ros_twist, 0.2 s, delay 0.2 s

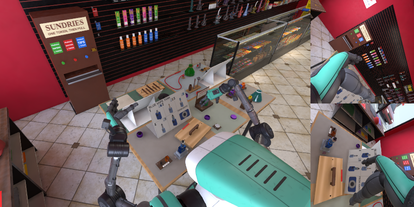R 503 -443 380, 28 -14 -95, 34 94 -3, 96, tips 15 -12 123, 24 104 125, 6 107 126, -10 40 66, -21 39 60. L 449 178 688, 56 -82 14, -83 -53 18, 96, tips 15 12 123, 21 -106 124, 4 -106 125, -13 -107 122, -28 -104 102. Base. Camera -89 313 1136, 67 -36 -65, -48 -88 -2

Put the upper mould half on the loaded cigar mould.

right_twist: {linear: {x: 0.000, y: 0.000, z: 0.000}, angular: {x: 0.00, y: 0.00, z: 0.00}}
right_gripper: {position: 0.096}
right_thumb: {thumb_x: 0.000, thumb_y: 0.000, thumb_z: 0.000}
right_index: {index_x: 0.000, index_y: 0.000, index_z: 0.000}
right_middle: {middle_x: 0.000, middle_y: 0.000, middle_z: 0.000}
right_ring: {ring_x: 0.000, ring_y: 0.000, ring_z: 0.000}
right_little: {little_x: 0.000, little_y: 0.000, little_z: 0.000}
left_twist: {linear: {x: 0.000, y: 0.000, z: 0.000}, angular: {x: 0.00, y: 0.00, z: 0.00}}
left_gripper: {position: 0.096}
left_thumb: {thumb_x: 0.000, thumb_y: 0.000, thumb_z: 0.000}
left_index: {index_x: 0.000, index_y: 0.000, index_z: 0.000}
left_middle: {middle_x: 0.000, middle_y: 0.000, middle_z: 0.000}
left_ring: {ring_x: 0.000, ring_y: 0.000, ring_z: 0.000}
left_little: {little_x: 0.000, little_y: 0.000, little_z: 0.000}
cmd_vel: {linear: {x: 0.011, y: -0.087}, angular: {z: 0.23}}
